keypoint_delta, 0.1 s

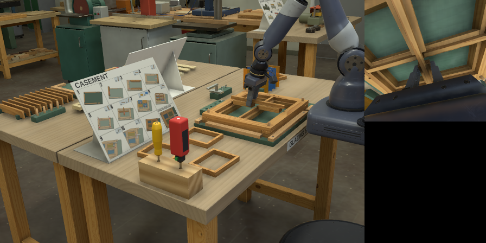R 262 570 1593, -17 98 13, -61 0 -80, 29. Base. Camera 642, -2 38 93, 100 4 0

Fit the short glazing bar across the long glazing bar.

R501504502477500471512498518 B500500500
